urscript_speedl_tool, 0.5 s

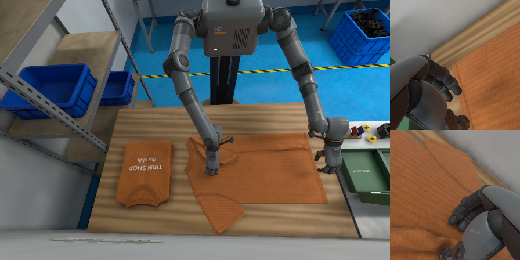R 32 936 280, -1 100 0, -15 0 -99, 37, tips 17 18 123, 26 71 124, 6 71 124, -15 72 121. L 537 878 265, -1 100 0, -14 0 99, 33, tips 16 -22 124, 26 -72 125, 6 -72 125, -15 -72 121. Base. Camera 957, -7 87 48, 100 8 0

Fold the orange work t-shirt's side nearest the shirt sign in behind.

speedl(in_tool([0.005, 0.042, -0.067, 0.00, 0.01, -0.07]), a=5) # right
rq_move(142) # right
set_thumb([0.000, 0.006, 0.002]) # right
set_index([0.000, 0.003, 0.002]) # right
set_middle([0.000, 0.004, 0.000]) # right
set_ring([0.000, -0.002, 0.000]) # right
speedl(in_tool([0.000, 0.000, 0.000, 0.00, 0.00, 0.00]), a=5) # left
rq_move(167) # left
set_thumb([0.000, 0.000, 0.000]) # left
set_index([0.000, 0.000, 0.000]) # left
set_middle([0.000, 0.000, 0.000]) # left
set_ring([0.000, 0.000, 0.000]) # left
set_base([0.000, 0.000, 0.000])
